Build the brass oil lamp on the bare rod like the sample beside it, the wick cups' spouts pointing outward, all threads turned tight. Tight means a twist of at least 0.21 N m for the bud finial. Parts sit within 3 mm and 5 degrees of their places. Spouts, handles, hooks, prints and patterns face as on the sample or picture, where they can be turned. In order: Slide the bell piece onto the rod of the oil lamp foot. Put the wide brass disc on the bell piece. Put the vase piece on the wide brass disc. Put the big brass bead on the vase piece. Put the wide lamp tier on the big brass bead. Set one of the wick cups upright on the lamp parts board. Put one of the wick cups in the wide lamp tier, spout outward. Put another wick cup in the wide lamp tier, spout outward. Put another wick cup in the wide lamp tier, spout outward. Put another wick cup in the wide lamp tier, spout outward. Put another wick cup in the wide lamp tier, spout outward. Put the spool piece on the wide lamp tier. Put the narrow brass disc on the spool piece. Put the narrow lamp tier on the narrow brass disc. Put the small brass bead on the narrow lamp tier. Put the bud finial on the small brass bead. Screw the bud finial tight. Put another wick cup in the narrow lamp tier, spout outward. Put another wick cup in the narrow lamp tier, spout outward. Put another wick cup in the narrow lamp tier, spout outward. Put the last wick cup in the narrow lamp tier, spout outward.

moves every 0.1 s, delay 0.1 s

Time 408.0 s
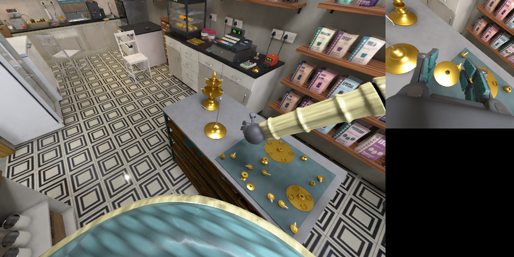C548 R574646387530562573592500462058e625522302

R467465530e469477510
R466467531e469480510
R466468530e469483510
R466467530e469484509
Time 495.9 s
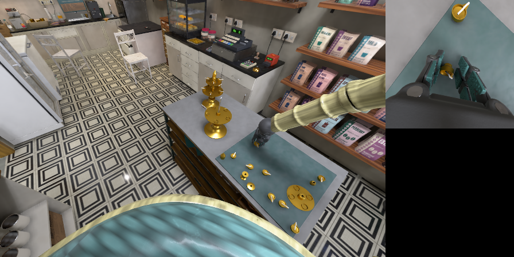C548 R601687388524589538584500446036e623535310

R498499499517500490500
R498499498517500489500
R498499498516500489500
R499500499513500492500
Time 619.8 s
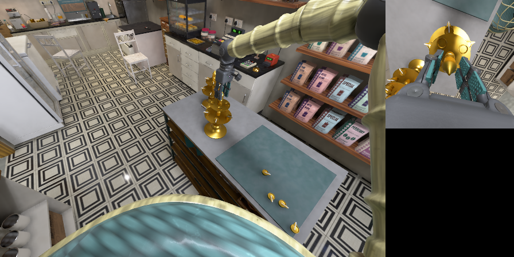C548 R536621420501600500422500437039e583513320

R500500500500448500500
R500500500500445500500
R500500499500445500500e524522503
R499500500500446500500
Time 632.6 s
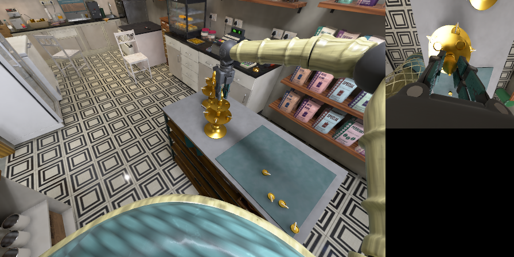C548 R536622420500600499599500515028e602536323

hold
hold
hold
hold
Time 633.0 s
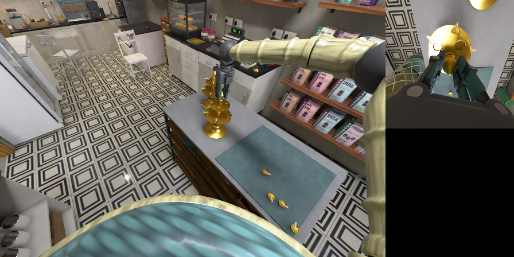C548 R536622420500600499595500530028e603537323

R500500500500503500500
R500500500500521500500
R499500500500540500500
R500500500500488500500
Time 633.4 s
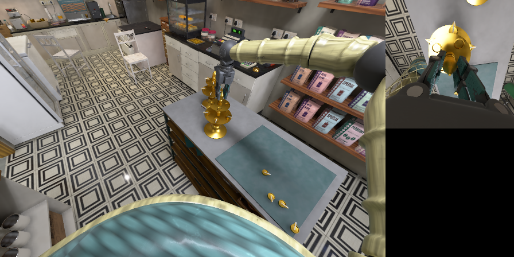C548 R536622420500600499600500502029e602535323

hold
hold
hold
hold
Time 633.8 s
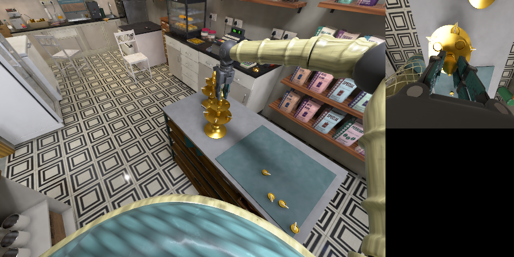C548 R536622420500600499596500528028e603537323

R500500500500514500500
R499500500500528500500
R500500500500500500500
hold
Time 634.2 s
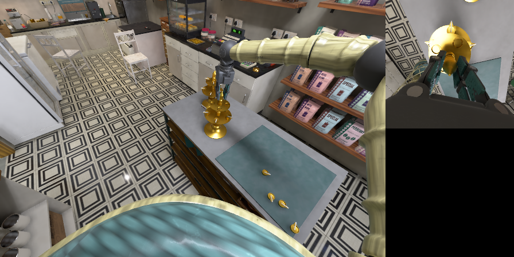C548 R536622420500600499598500519028e603536323

hold
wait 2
R500500500500501500500
R500500500500514500500
R500500500500528500500
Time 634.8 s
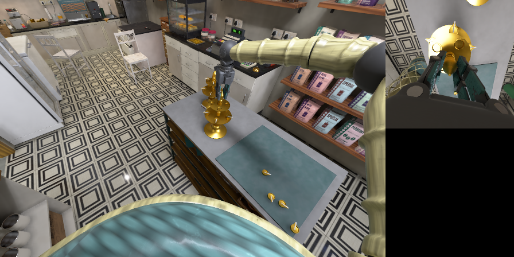C548 R536622420500600499598500518028e602536323

R500500500500492500500
hold
hold
hold
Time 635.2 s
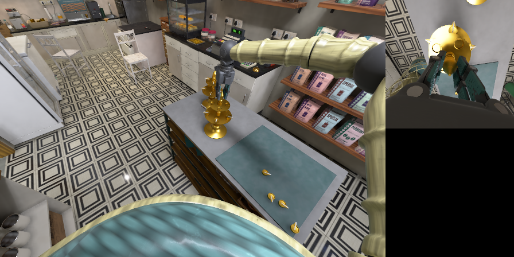C548 R536622420500600499598500519028e603537323

hold
R500500500500519500500
R500500500500540500500
R500500500500500500500
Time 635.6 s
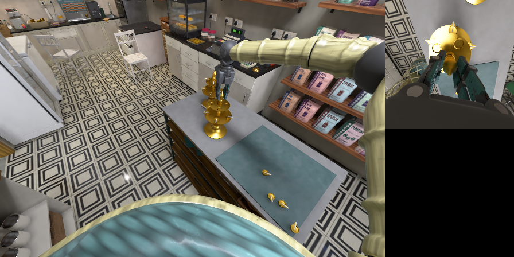C548 R536622420499600499600501501028e602535323

hold
hold
hold
hold
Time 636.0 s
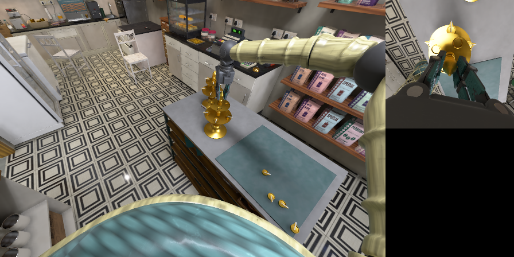C548 R536622420500600499600500509028e603536323

R500500500500499500513
hold
hold
hold
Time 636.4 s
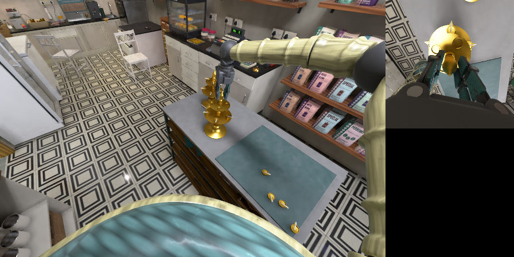C548 R536622420500600499600500509041e602536323

hold
R499494500
R499487500
R499474499500500499500
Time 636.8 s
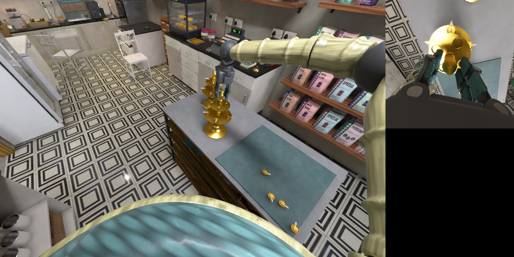C548 R536621420500600499600501509041e602535323

R499462497500500499506
R497457493
R495460486500499500500
R493471479500497500500
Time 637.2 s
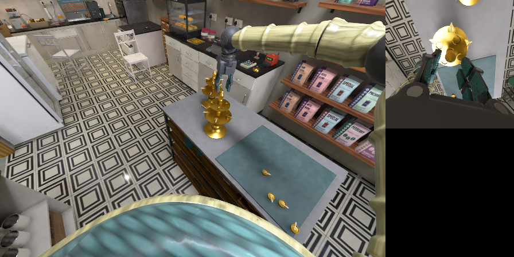C548 R535605418500600499600500510047e603526319

R493485474500496500500
R498499468500496500500
R507510463499495500500
R514518459499494500500
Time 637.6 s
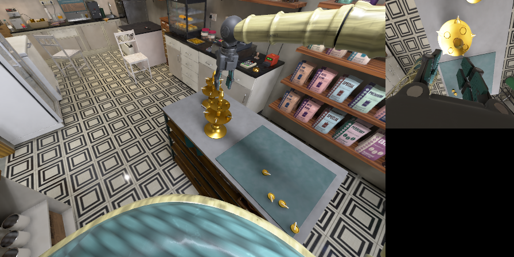C548 R534600406501600500599499515047e611521312

R519522457499494501500
R521523457499494501500
R522524459500494500500
R523525460500494500500
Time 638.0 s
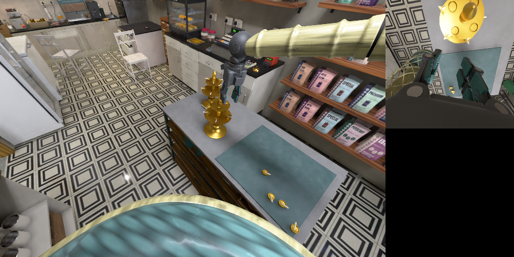C548 R542609388500600500597500524047e625522302

R524525461499494500500
R525525461499494500500
R525525461499494500500
R524526462499494500500
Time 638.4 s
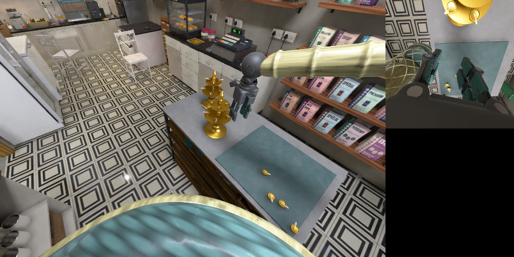C548 R553620371500600500594500533047e638525291

R524525462499494500500
R525525462499494500500
R525525462500495500500
R525526462500495500500
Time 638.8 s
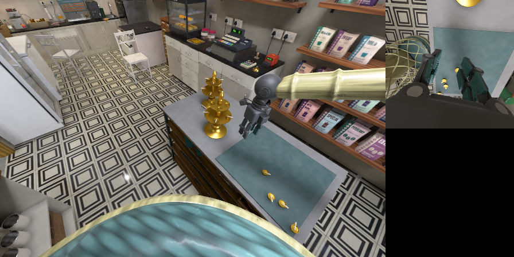C548 R564631354500600500591500541047e650529279

R525525462499494500500
R524525462499494499500e525515469
R524525462500494499500e524519468
R525526462500494500500e522517466
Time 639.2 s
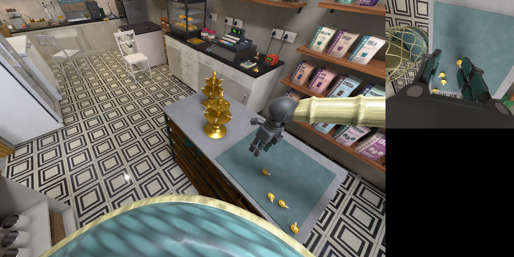C548 R575642337501600500587500549047e661536265

R525525462500494500500e520516465
R524525462499494500500e520516463
R524525462499494500500e519519461
R524525462500495499500
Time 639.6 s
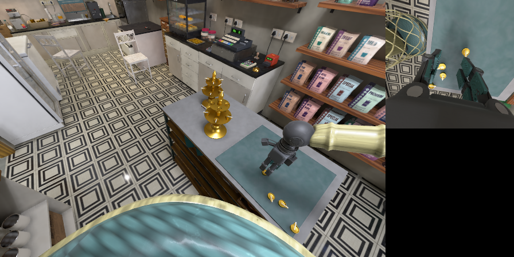C548 R587655319500600500581500558047e670544249

R525526462500495499500
R524528463500494500500
R522530465499494500500
R519533470499496499500
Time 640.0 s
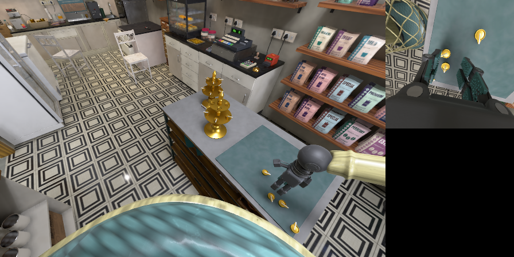C548 R597667303500600500576500565047e676553231

R514536478500497499500e506522482
R508533487500498500500e503519494
R503525495e501512504
R500514499e500506506
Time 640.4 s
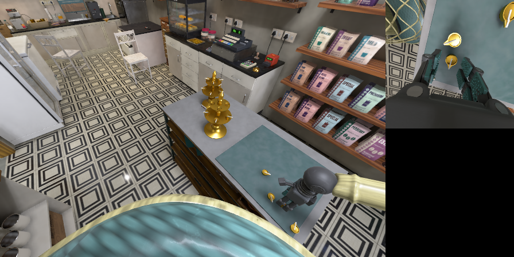C548 R602681296500600500574500567047e677561227

R499506501e500502504
R499501500e500501501
hold
R500499500
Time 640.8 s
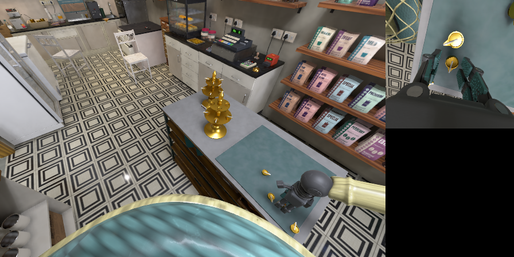C548 R602683296500600500574500567047e678561228

hold
hold
R499501501
hold
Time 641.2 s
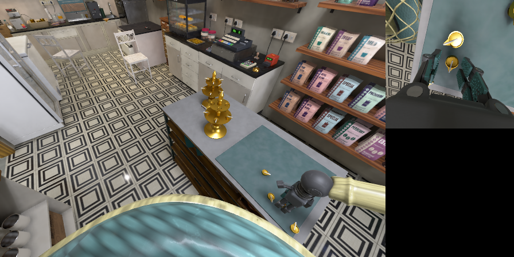C548 R602683296500600500574500567047e678561228

hold
R500499500
hold
hold
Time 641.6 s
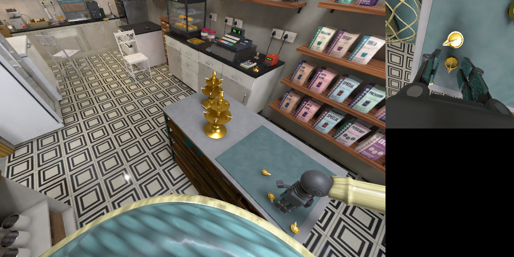C548 R602683296500600500574500567047e678561228

hold
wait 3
R501503501500499500500
R503507501
R503509501
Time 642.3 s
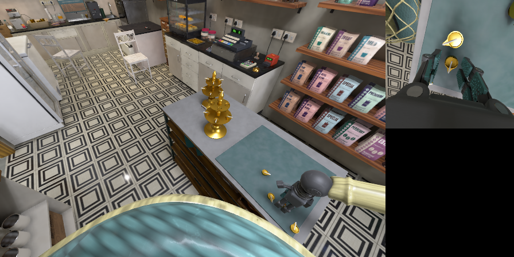C548 R603685297500600500574500567047e678562228

R502509501
R500508501500499500500
R499507500
R499504500
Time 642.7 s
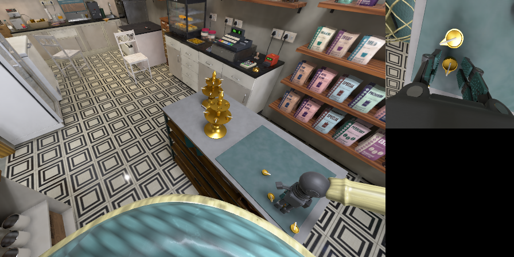C548 R603688297500600499573500568047e677563230

hold
R500500500
R500500500500500500478
hold
hold
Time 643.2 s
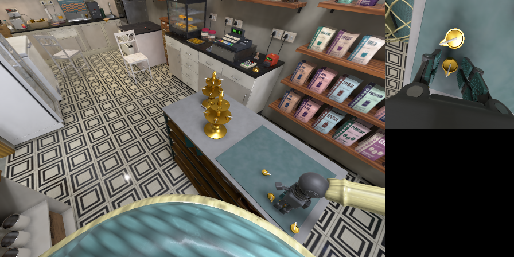C548 R603689297500600500573500568031e677563230

hold
R499498500
R499491500
R499483501
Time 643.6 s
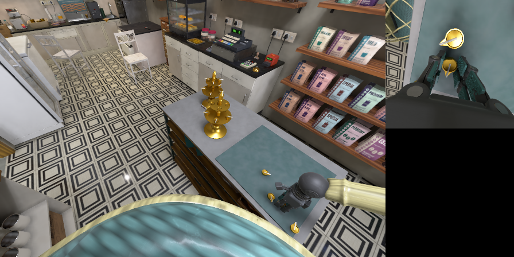C548 R603688297500600499573500568030e677563229

R497471505
R495463510500498499500e498484497
R490462521500496499500e495481512
R485465532500495500500e491477529
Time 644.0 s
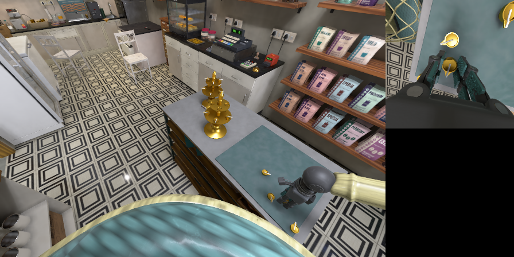C548 R601673302501600500571499570030e676556230

R482471540499494500500e489477540
R480476543499493500500
R479480545500493500500
R479481545501493500500
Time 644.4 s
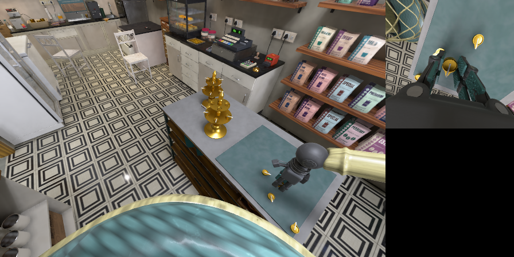C548 R593662320501600499564500577030e670546249

R479482545501493500500
R480482545501492501500
R480482545500492501500
R480482545500493500500e480492536
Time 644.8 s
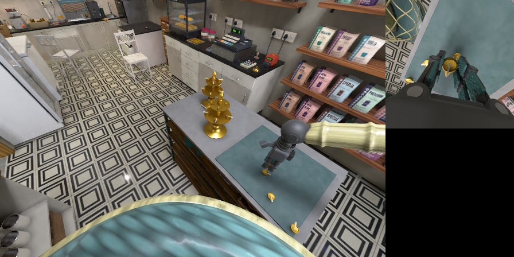C548 R585655337500600499556501583030e662540266

R479482545501493500500e479495535
R479482545501493500500e479495533
R480482545501493500500
R480482545501493500500
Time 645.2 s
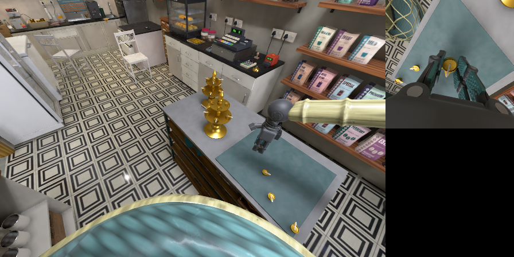C548 R576648356500600499547501588030e652538281

R480482545500492500500
R479482545500492500500
R479482545501493500500
R480483544501493500500
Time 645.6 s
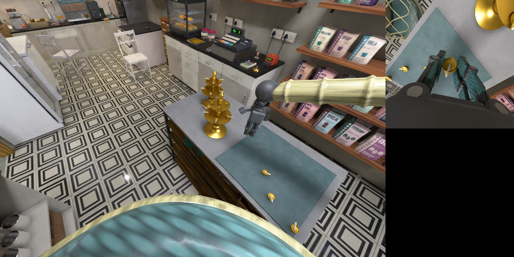C548 R567640376500600498536501593030e641537295

R480482544501493500500
R480482545501493500500
R480482545501493500500
R480483545501493499500
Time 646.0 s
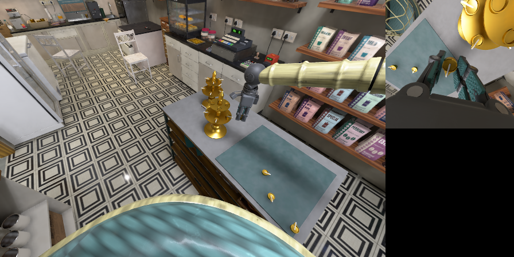C548 R559632395500600499526501596030e628538307

R479485544501493499500
R480488542501493500500
R483494533501494500500
R488500523501496500500
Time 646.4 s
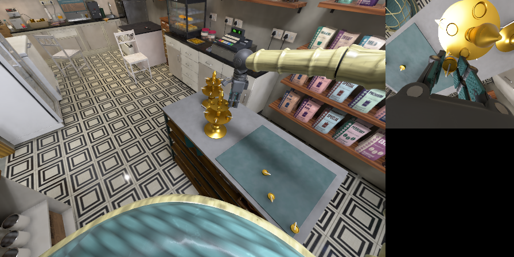C548 R550626414500600499516501599030e615540318

R492506512
R496509504
R498507500
hold
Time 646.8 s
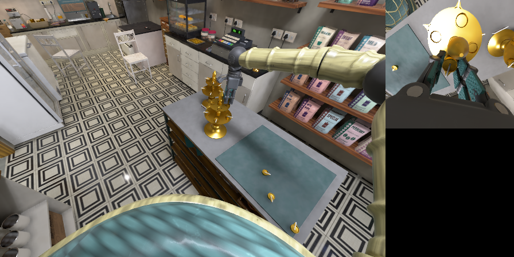C548 R547629419500600499514501599030e612543321

R500500500
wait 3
R500500499
hold
hold
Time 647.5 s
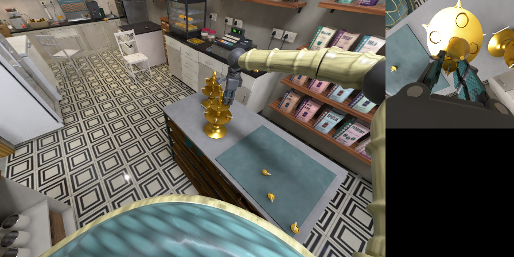C548 R547630419500600500514500599030e612543321

hold
R500501500
R500502499500499500500
R501504499
R500505499
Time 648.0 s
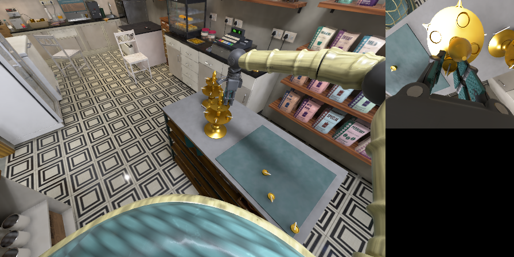C548 R547631418500600500513500599030e612544321

R500505500
R500504500
hold
hold
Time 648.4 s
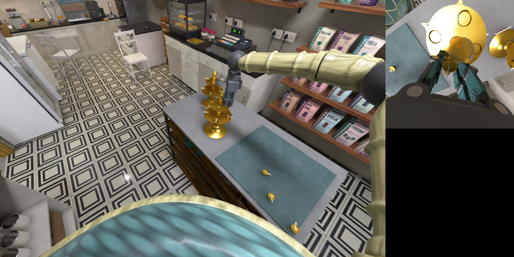C548 R547632418500600500513500599030e612544321

R499501500500500500510
R499501500500500500507
hold
hold
R501496499
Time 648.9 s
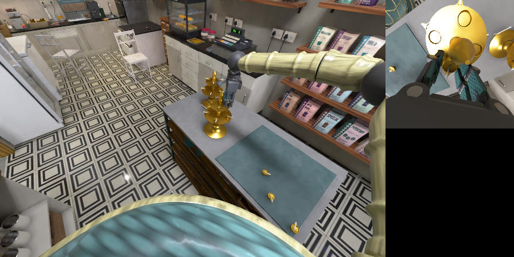C548 R547633418500600500513500599037e612545321

R503489499
R505479499
R508467497
R511461494
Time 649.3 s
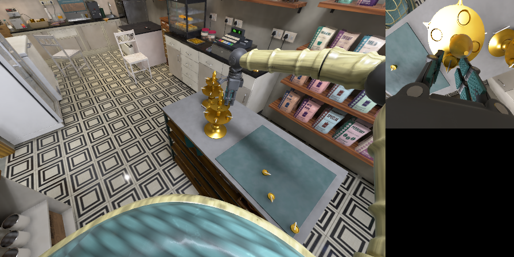C548 R549626418500600500513500599037e614540319

R511466490499501500500
R511482485499503500500
R512498481500504500500
R515512474500504500510
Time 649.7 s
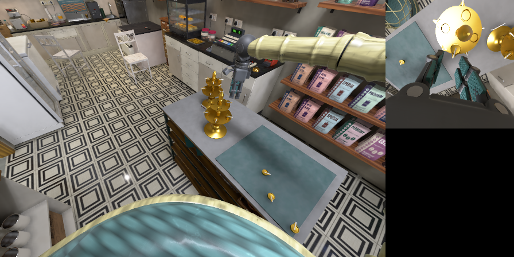C548 R555615412500600500516500599037e620535313

R519521467499505500500
R521526462499506500500
R521529461500507500500
R520531461500507500500
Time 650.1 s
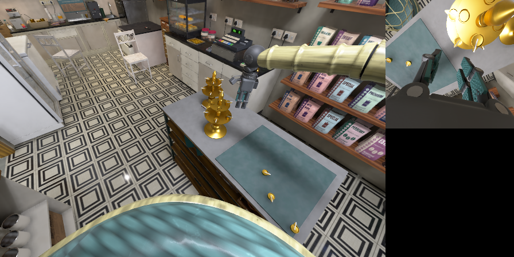C548 R563626396500600500525500597047e632535303

R520531461499507500500
R520531461499507500500
R521531462500506500500
R520532462500506500500
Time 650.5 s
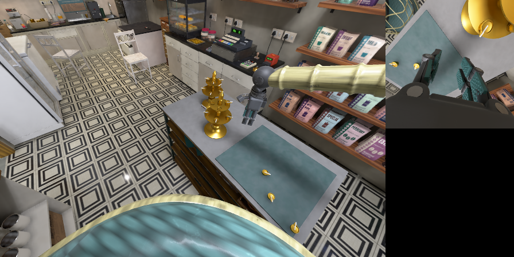C548 R571638382500600500534500594047e644538292

R520532462499507500500
R520532462499507500500
R520531463500506500500
R520531462500506500500
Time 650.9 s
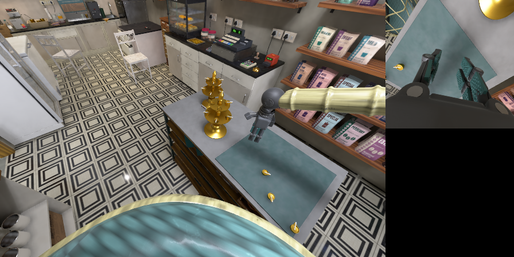C548 R580652365500600500543500590047e653542282

R520532462499507500500e521516475
R520532462499507500500
R520533463500506500500
R519533465500506500500
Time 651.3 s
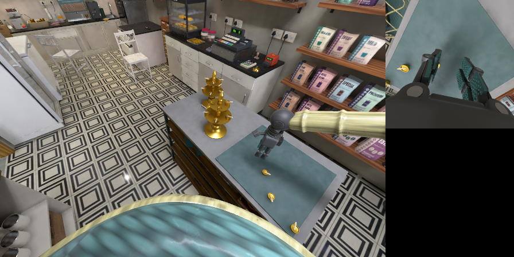C548 R589666349500600500552500586047e662549271

R516533469499505500500
R513530476499504500500
R507524487
R502516495500501499500
